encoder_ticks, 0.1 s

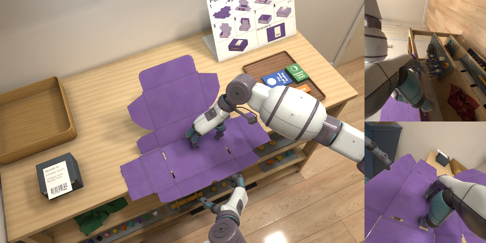R joints 66 19 -50 71 73 -71 -53, 763 19 823, 2 1 -100, 8 100 1, 60, tips 22 18 153, 30 98 155, 6 98 154. L joints 47 47 -71 123 -7 -48 -3, 577 69 811, 74 22 -63, -26 97 3, 92, tips 21 -2 153, 30 -114 155, 8 -114 155. Torso joints 514. Base. Camera 272 272 1808, 51 -17 -84, -39 -92 -5
2793,2259,1483,2860,2884,1243,1441,60,22,18,153,30,98,155,6,98,154,2580,2585,1245,3444,1970,1505,2011,92,21,-2,153,30,-114,155,8,-114,155,514,0,0,2048

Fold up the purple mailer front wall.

2788,2255,1483,2845,2887,1251,1423,59,18,20,153,31,101,155,6,98,154,2648,2615,1267,3444,2205,1538,2044,91,21,-2,153,30,-114,155,5,-114,155,513,0,0,2048
